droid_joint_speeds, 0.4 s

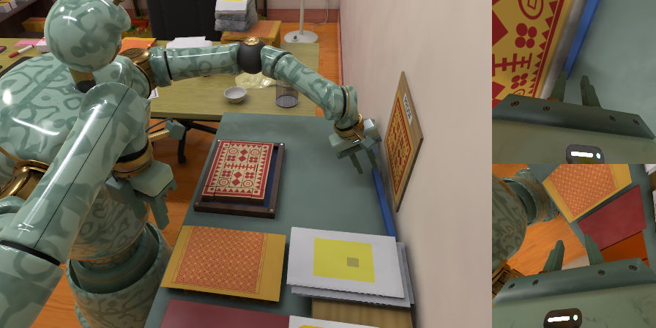R joints 138 57 -78 133 -99 133 -36, 338 -221 1041, 0 -1 -100, 94 -33 0, 39. L joints 109 21 -97 65 98 -80 -6, 741 153 853, 43 1 -90, -88 -23 -42, 27. Torso joints 177. Base. Camera 593 -574 1511, -17 72 -68, 98 17 -6

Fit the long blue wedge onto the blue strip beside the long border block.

[0.00, 0.00, 0.00, 0.00, 0.00, 0.00, 0.00, 0.64, -0.04, -0.07, 0.02, -0.18, -0.07, 0.02, -0.35, 0.76, 0.000, 0.000, 0.000, 0.000]
